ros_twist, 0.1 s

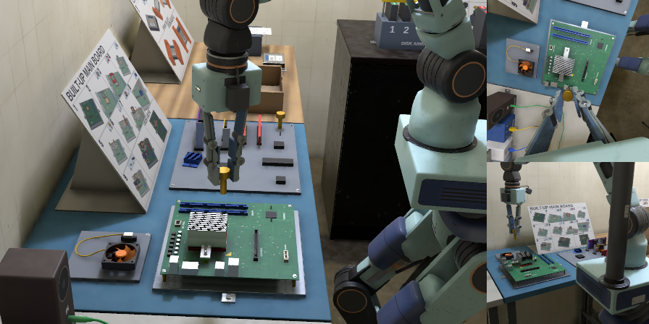R 446 293 209, 1 1 -100, -85 -53 -1, 22. Base. Camera 344 1208 727, 7 -88 -48, -100 -9 3

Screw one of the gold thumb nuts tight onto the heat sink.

twist: {linear: {x: 0.053, y: 0.025, z: -0.176}, angular: {x: -0.02, y: 0.00, z: 0.07}}
gripper: {position: 0.019}
cmd_vel: {linear: {x: 0.000, y: 0.000}, angular: {z: 0.00}}
